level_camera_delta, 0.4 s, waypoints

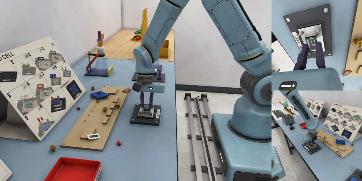R 35 410 809, -3 98 -18, -99 0 14, 22. Base. Camera 459, 0 40 92, 100 -1 0

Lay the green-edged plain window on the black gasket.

R501503500500500501494 B500500500
